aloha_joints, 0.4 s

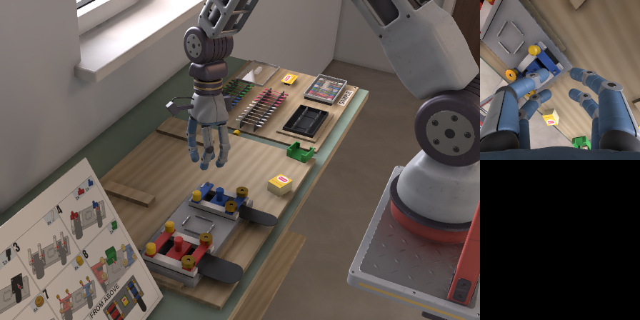R joints 11 42 111 13 36 18, 740 -61 106, -11 16 -98, 75 -63 -19, 30, tips 19 -23 146, 18 23 147, -18 22 147, -18 -22 147. Torso joints 462. Camera 245 1003 899, 30 -77 -56, -91 -40 6
[0.196, 0.735, 1.933, 0.234, 0.626, 0.307, 0.24, 0.019, -0.023, 0.146, 0.018, 0.023, 0.147, -0.018, 0.022, 0.147, -0.018, -0.022, 0.147, 0.462]

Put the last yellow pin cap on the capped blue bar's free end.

[0.397, 0.847, 1.713, 0.312, 0.892, 0.824, 0.24, 0.019, -0.022, 0.147, 0.018, 0.023, 0.147, -0.018, 0.023, 0.146, -0.018, -0.023, 0.146, 0.462]
